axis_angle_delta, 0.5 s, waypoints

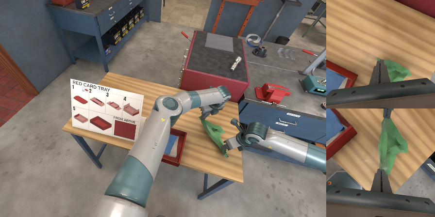R 624 -106 888, 16 12 -98, 62 -79 1, 3. L 790 33 888, 14 8 -99, 56 -83 1, 2. Base. Camera 167 178 1650, 62 12 -78, 29 -95 8

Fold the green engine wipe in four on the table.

right position: 6.4 -3.7 10.5; rotation: -0.03 -0.12 0.99 22.8; gripper: 0.2
left position: -0.3 1.6 11.0; rotation: -0.02 -0.10 0.99 23.0
base: 0.0 0.0 0.0
